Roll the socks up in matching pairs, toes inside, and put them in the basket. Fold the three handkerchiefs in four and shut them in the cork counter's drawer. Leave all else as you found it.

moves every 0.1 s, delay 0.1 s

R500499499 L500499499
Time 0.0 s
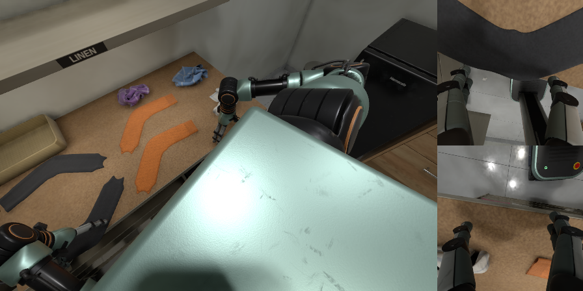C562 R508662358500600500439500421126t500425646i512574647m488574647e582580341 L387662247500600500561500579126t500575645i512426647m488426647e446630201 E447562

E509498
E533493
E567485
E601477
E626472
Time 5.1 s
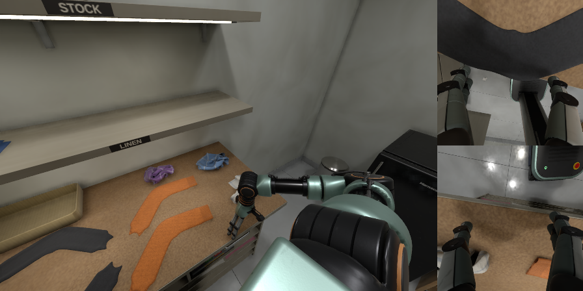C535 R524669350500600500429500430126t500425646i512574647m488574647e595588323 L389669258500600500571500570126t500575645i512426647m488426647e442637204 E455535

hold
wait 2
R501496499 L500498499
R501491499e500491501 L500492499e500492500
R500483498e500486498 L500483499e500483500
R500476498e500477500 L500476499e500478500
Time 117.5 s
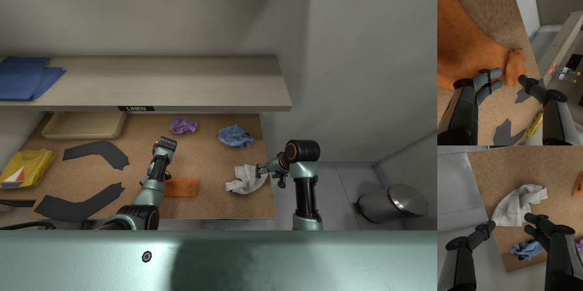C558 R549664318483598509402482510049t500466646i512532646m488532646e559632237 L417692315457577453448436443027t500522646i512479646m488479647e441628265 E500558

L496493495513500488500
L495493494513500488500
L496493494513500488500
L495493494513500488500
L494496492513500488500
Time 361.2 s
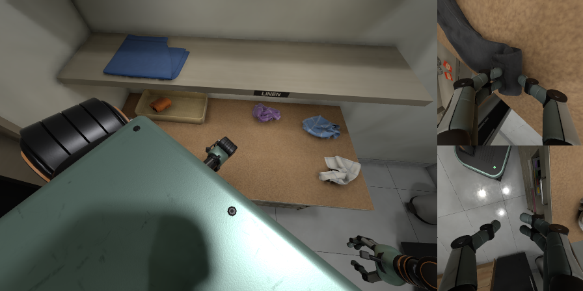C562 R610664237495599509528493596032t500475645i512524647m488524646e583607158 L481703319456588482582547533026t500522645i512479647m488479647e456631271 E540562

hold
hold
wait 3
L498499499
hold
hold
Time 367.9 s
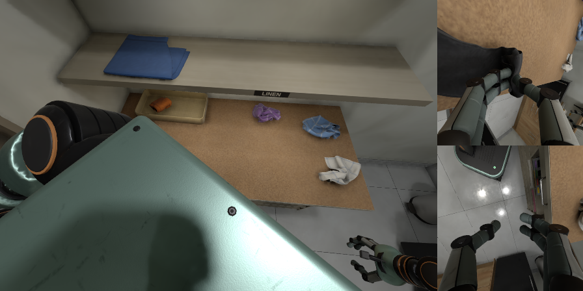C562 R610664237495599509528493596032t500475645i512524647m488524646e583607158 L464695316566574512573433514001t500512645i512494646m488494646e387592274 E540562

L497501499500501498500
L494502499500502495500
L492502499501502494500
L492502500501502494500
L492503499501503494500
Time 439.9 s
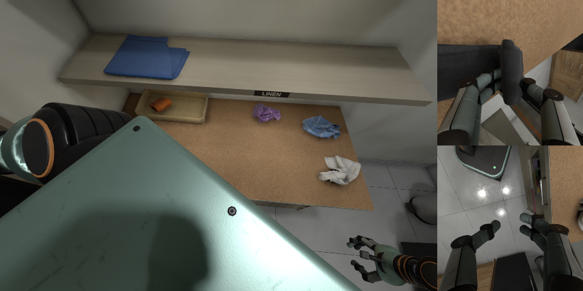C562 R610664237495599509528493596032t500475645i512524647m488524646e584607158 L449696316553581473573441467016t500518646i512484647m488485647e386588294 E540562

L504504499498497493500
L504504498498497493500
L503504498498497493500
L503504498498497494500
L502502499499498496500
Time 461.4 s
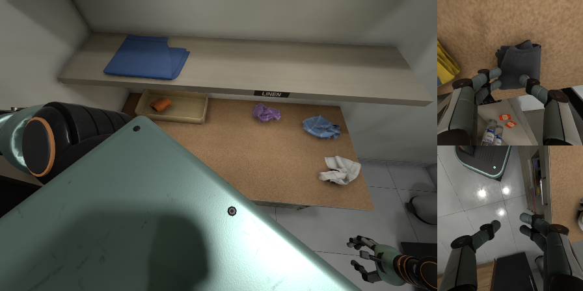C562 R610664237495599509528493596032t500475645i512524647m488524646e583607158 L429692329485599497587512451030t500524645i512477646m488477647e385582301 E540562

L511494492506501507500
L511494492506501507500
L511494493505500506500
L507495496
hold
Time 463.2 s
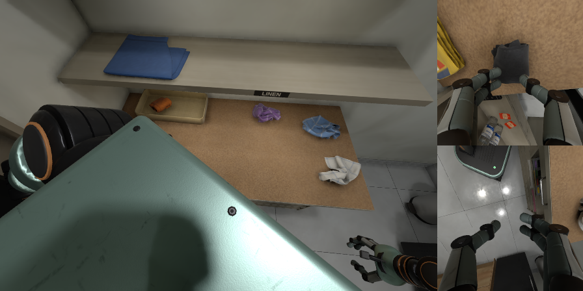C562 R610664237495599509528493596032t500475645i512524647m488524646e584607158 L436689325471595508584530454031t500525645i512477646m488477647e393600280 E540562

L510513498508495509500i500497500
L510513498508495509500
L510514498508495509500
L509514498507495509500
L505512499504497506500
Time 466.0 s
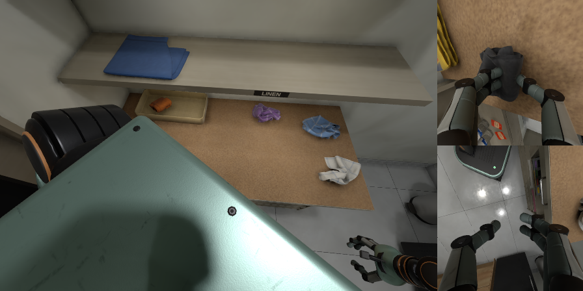C562 R610664237495599509528493596032t500475645i512524647m488524646e583607158 L439704325453587518581550469022t500518646i512480647m488479646e418620262 E540562

L498503500t500495500i500507499m500505500
Lt500494500i500503499m500505500
L497503501t500494500m500506500
L497504501t500494499m500507499
L497504500t500494499i500503499m500505499
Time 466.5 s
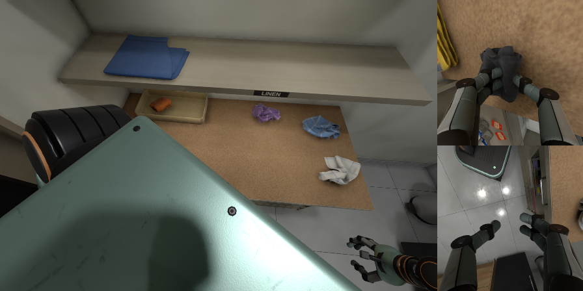C562 R610664237495599509528493596032t500475645i512524647m488524646e583607158 L439704326453586518581550469015t500512646i512480647m488481648e418620262 E540562

Lt500494497i500507498m500507497
Lt500485492i500515495m500515494
Lt500477487i500522492m500522491
Lt500476486i500523491m500523491
Lm500522491
Lt500480488
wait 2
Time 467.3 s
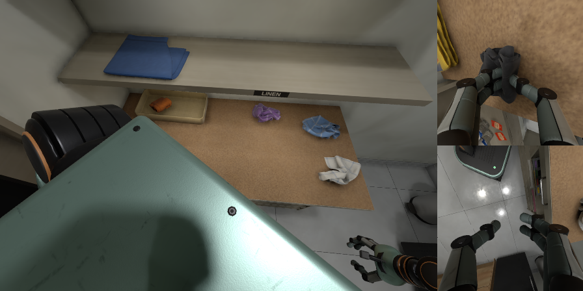C562 R610664237495599509528493596032t500475645i512524647m488524646e583607158 L438704326453586518581550469007t500506643i512482647m488483647e418620262 E540562

R499499502t500494500i500506500m500506500 L498500500500501501500
R500500503t500491500i500509500m500509500 L498498501500501502500
R500500504 L499496501501501503500
R501500504 L499495501501501503500
R501500504 L499494501501501503500
R501500504 L499493501501501503500
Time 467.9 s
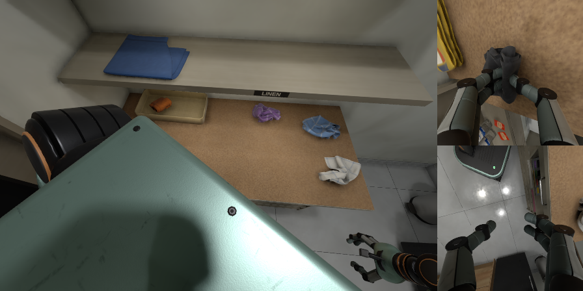C562 R611664238495599509527493596049t500466645i512533647m488532646e582610161 L438702326449584520578555468006t500506643i512483647m488483647e419620261 E540562

R500501503 L499493501502501504500
R500501503 L499493501502501504500
R501500503 L500493501501501504500
R501500504 L500493501501501503500
R501501505501502499500 L502492503502502503500
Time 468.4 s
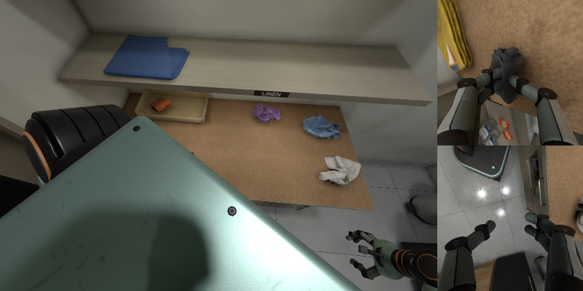C562 R611665240495599509528493596050t500466645i512533647m488533646e581612163 L438699327445580523574560469006t500506643i512483647m488483647e421621259 E540562

R501501506503503497500 L503491506502504504500
R502501506504504497500 L504490508502505504500
R502502506504504497500 L505490508502505504500
R501502507503504497500 L505490507502505504500
R501501507503504496500 L505490507502505504500
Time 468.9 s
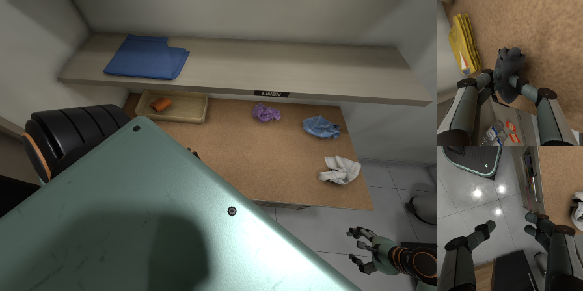C562 R613666243499599514532487594050t500466645i512533647m488533646e579614164 L440694330442576529568565466006t500506643i512483647m488483647e425622257 E540562

R502501507504504496500 L504490508502505503500
R502502507504504497500 L505490508503505503500
R501502507504504497500 L505490507503505503500
R501501507503504497500 L505490507502505504500
R501501506503504497500 L504490508502505504500
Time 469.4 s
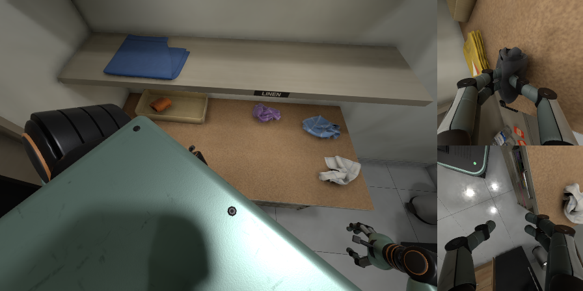C562 R614667247506598520538479590050t500466645i512533647m488533646e575616165 L443689334440571538560571463006t500506643i512483647m488483647e428623255 E540562

R502502507504504496500 L505491508502505503500
R502502508504503496500 L510492511502506502500
R502502508505503497500 L514494514501507502500
R502502508505503497500 L516495515501507502500
R503503509505503497500 L518495515501507501500
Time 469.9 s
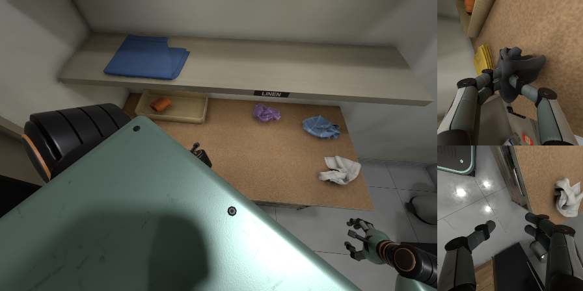C562 R616668251513596526542471586050t500466645i512533647m488533646e571618166 L448685340441566546553575459006t500506643i512483647m488484647e433624255 E540562

R503502509505503496500 L518495516502508500500
R502502509505503496500 L517495516502508501500
R502502509505503497500 L517495515502508501500
R502502509506503497500 L516495515501508501500
R502502509506502496500 L516495515501507501500
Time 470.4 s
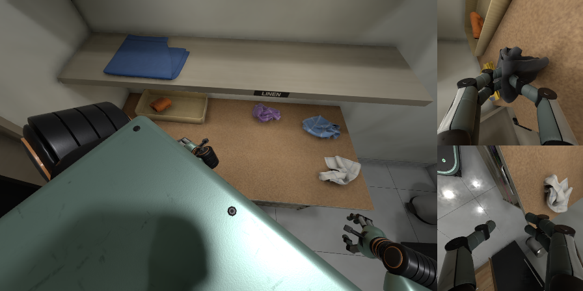C562 R618670257521592534545460580050t500466645i512533647m488533646e566621168 L458682349447564556545577454005t500506643i512483647m488484647e440627257 E540562

R502502508505502496500 L517494516501507501500
R502502508505503497500 L517494515501508501500
R502502509505503497500 L517495515502508500500
R502503509505503497500 L517495515502508500500
R502502508505503496500 L517495516501508501500
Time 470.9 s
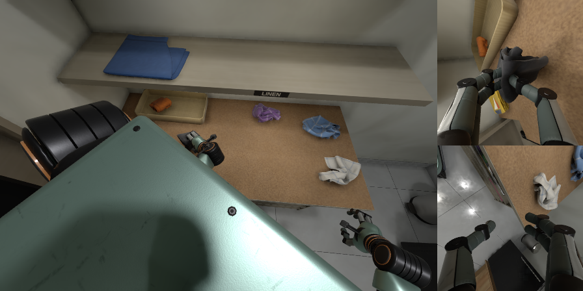C562 R619671261527587541546451574050t500466645i512533647m488533646e561623170 L467680356454562563538578451005t500506643i512483647m488484647e444628259 E540562

R502502508505503497500 L516495515501508501500
R502502509505503497500 L516494515502507501500
R503502509505503496500 L517494515502507501500
R502502509505503496500 L517495516501508501500
R502503508505503497500 L517495515501508501500
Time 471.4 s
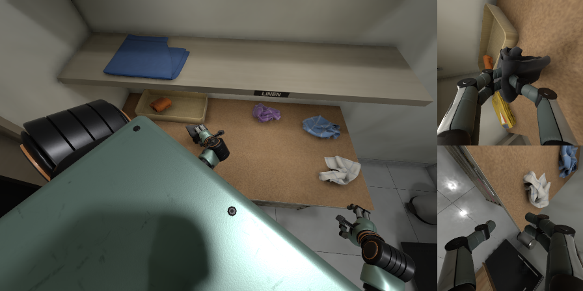C562 R621673266535581547546442567050t500466645i512533647m488533646e556625173 L476677365461559571530581449005t500506643i512483647m488484647e449629263 E540562

R502502509506503497500 L516494515501508501500
R502502509506502496500 L516495515501508501500
R502503509505502497500 L517494516502508500500
R502503508505503497500 L517494516502508500500i500520492
R502502508505503497500 L515495514501507501500
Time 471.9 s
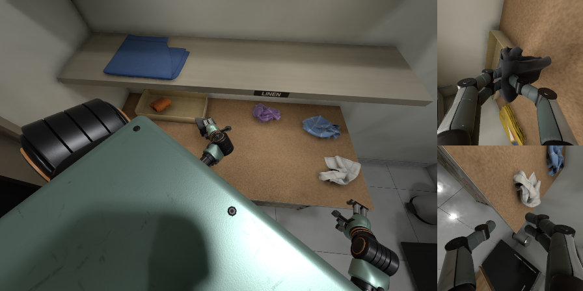C562 R623675272542574553546433558050t500466645i512533647m488533646e551627177 L487674374472557577520582447005t500506643i512483647m488484647e453631269 E540562

R501501505 L509497509
R500499501501501499500 L503497503501502500500
hold
hold
L499499499
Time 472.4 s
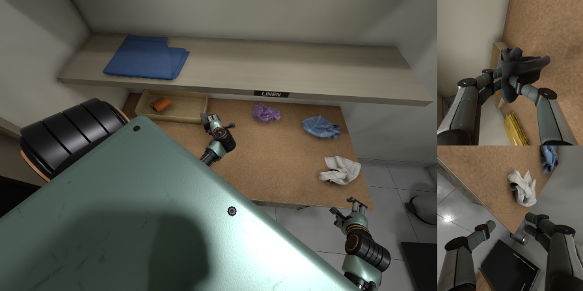C562 R624675273545571554546429554050t500466645i512533647m488533646e549628178 L490673377476556579517583447005t500506643i512483647m488484647e454631270 E540562

hold
hold
hold
hold
hold
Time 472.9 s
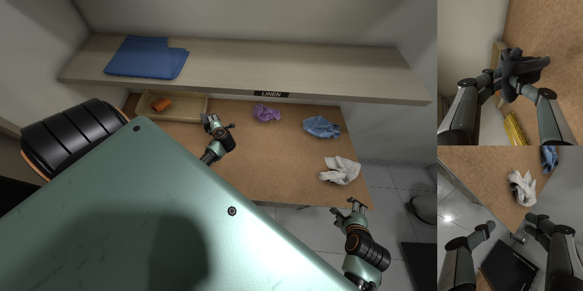C562 R624675273545571554546429554050t500466645i512533647m488533646e549628179 L490673377476556579517583447005t500506643i512483647m488484647e454631271 E540562

hold
hold
hold
hold
hold
hold
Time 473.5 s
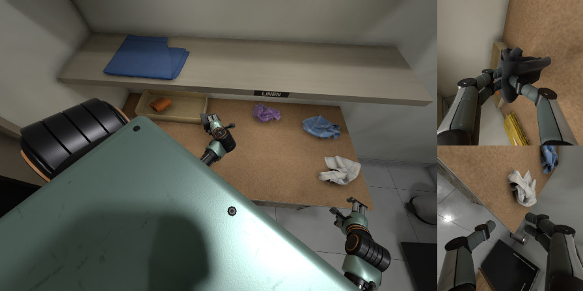C562 R624675273545571554546429554050t500466645i512533647m488533646e549628179 L490673377476556579517583447005t500506643i512483647m488484647e454631271 E540562

hold
Re501503499 Le501504500
R499498500e502507498 Le500507500
Re503510498 Le500510499
Re503511497 L499498499e500512499
Re503513496 Le501514499
Re504515497 Le501516499
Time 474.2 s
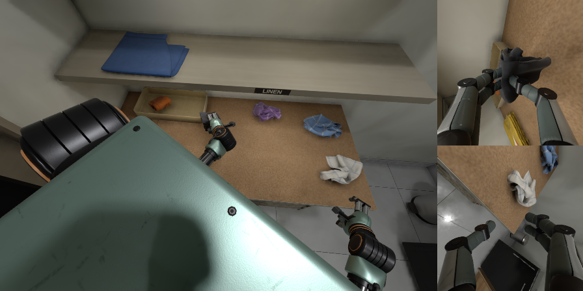C562 R624671274545571554546429554050t500466645i512533647m488533646e550627178 L490670377476556579517583447005t500506643i512483647m488484647e454631270 E540562

Re506516496 Le501518500
Re504511497 Le502512500
Re506515497 L500498500500500500500e502517500
Re507521496 Le502522500
Re508520497 Le503522501
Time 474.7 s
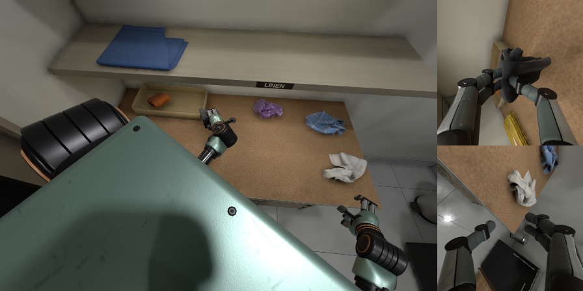C562 R624664274545571554546429554050t500466645i512533647m488533646e552627177 L490662377475556579517583446005t500506643i512483647m488484647e454631270 E540562

Re509520497 Le503521501
Re510520497 Le503521501
Re510519498 L499499499e504522501
Re511519498 Le504522502
Re516524498 Le506528504
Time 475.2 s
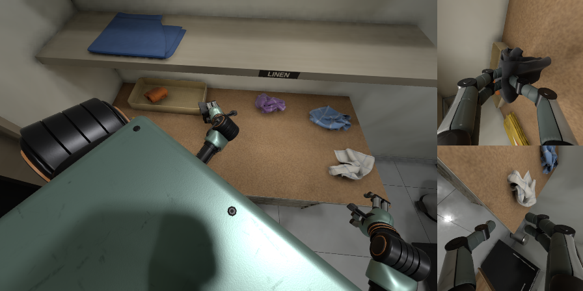C562 R624652274545571554546429554050t500466645i512533647m488533646e556626175 L490650377476556579517583446005t500506643i512483647m488484647e455631270 E540562

Re507511499 Le503512502
Re509515499 Le504516503
Re516523499 Le507527505
Re508511500 L499499500e504513503
Re514517499 Le506521505
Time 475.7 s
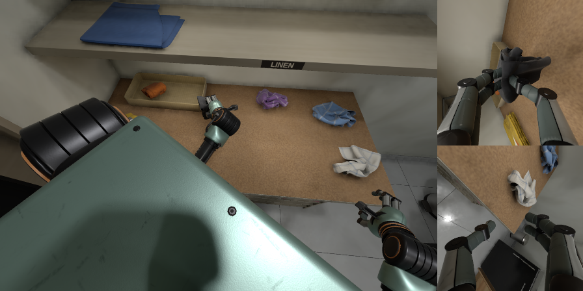C562 R624644274545571554546429554050t500466645i512533647m488533646e561625175 L490642377476556579517583446005t500506643i512483647m488484647e457631271 E540562

R499501499e509511499 Le504514503
Re512514500 Le506517504
Re514518500 Le507522505
Re509511501 Le505513503
Re509510501 L499500499e505512503
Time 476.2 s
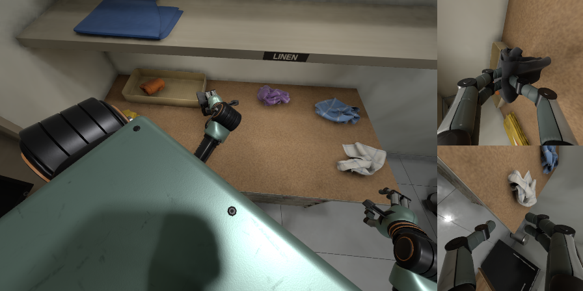C562 R624637274545571554546429554050t500466645i512533647m488533646e566625175 L490635378475556579517583446005t500506643i512483647m488484647e459632273 E540562

R499501499 Le504510502
hold
L499499500
hold
hold
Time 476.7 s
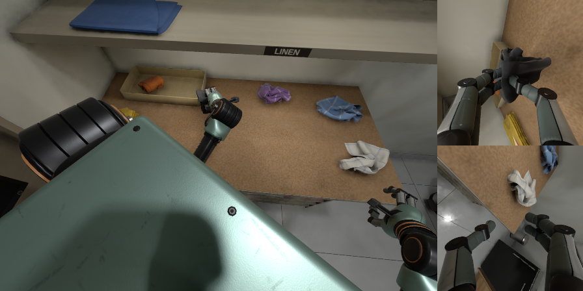C562 R624634273545571554546429554050t500466645i512533647m488533646e567624175 L490632377475556579517583446005t500506643i512483647m488484647e460631273 E540562

hold
hold
hold
B501499503
B502498506
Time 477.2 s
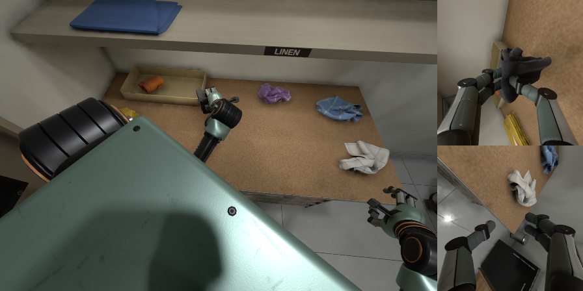C562 R624634273545571554546429554050t500466645i512533647m488533646e567624175 L490632378475556579517583446005t500506643i512483647m488484647e460631273 E540562

B503497509
R500499500 B503496511
B503496513
B504496514
L499499499 B505495515
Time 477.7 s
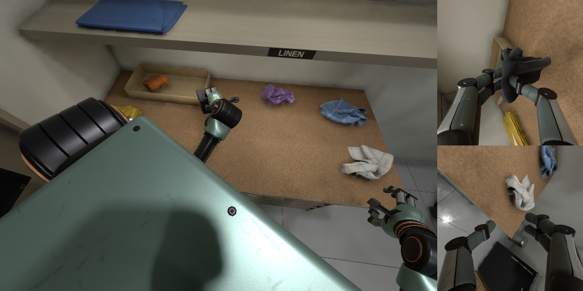C562 R624634274545571554546429554050t500466645i512533647m488533646e567624175 L490632378475556579517583446005t500506643i512483647m488484647e460631274 E540562

B505495516
B505494518
B505494518
B505495517
B505495517
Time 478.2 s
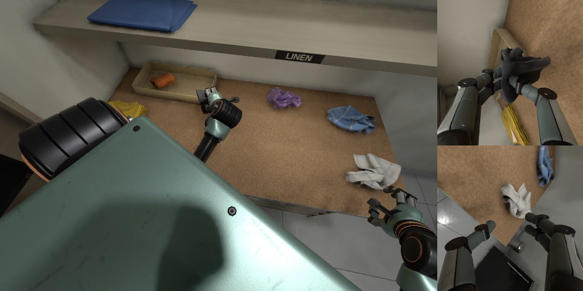C562 R624634274545571554546429554050t500466645i512533647m488533646e567624175 L490632378475556579517583446005t500506643i512483647m488484647e460631273 E540562

B505495516
B504495515
B504496513
B503497511
B503497509
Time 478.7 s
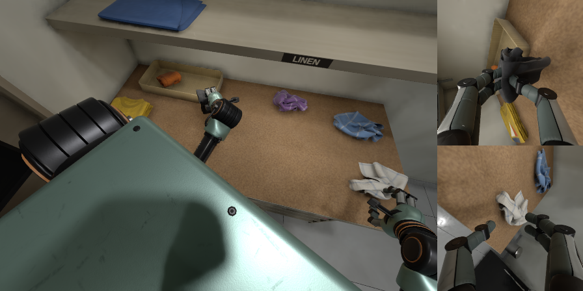C562 R624634274545571554546429554050t500466645i512533647m488533646e567624175 L490632377475556579517583446005t500506643i512483647m488484647e460631274 E540562

B502498507
B502498505
hold
B500500502
B501499503
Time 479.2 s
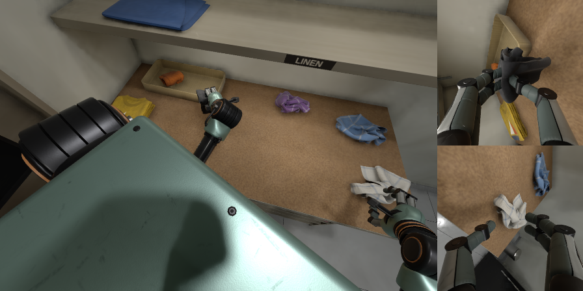C562 R624634274545571554546429554050t500466645i512533647m488533646e567624175 L490632377475556579517583446005t500506643i512483647m488484647e460631273 E540562

B502498506
B503497509
B503497511
B504496513
B504495515
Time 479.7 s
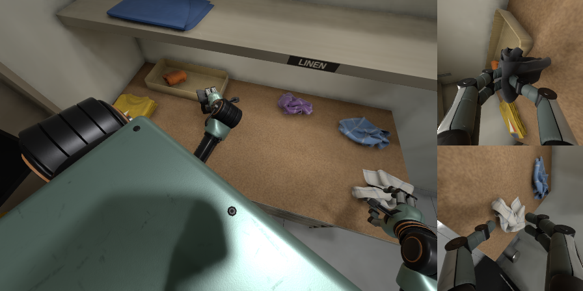C562 R624634274545571554546429554050t500466645i512533647m488533646e567624175 L490633378475556579517583446005t500506643i512483647m488484647e460631274 E540562

B504495516
B505495517
B505495517
B505495517
B505495517
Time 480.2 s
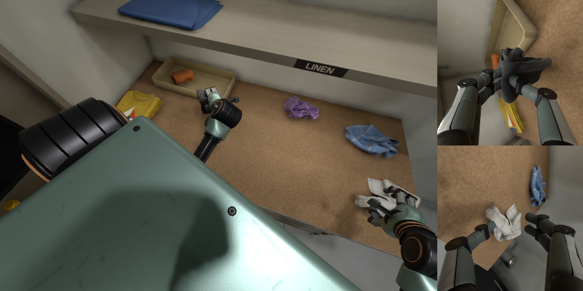C562 R624634274545571554546429554050t500466645i512533647m488533646e567624175 L490632377476556579517583446005t500506643i512483647m488484647e460631273 E540562

B505495516
B504495514
B504496512
B503497511
B502497509
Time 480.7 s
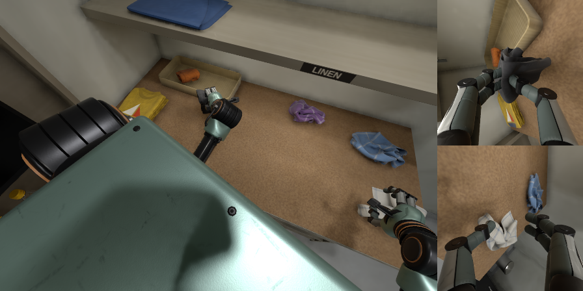C562 R624634274545571554546429554050t500466645i512533647m488533646e567624175 L490632378476556579517583446005t500506643i512483647m488484647e460631274 E540562

B501498506
hold
B501500501
B501499503
B502498505
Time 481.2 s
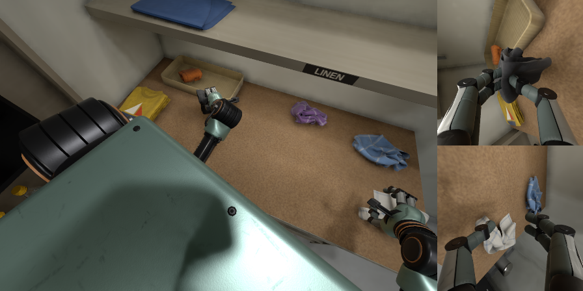C562 R624634274545571554546429554050t500466645i512533647m488533646e568624175 L490632377476556579517583446005t500506643i512483647m488484647e460631273 E540562

B502497508
B503497510
B504496513
B504496514
B505495515
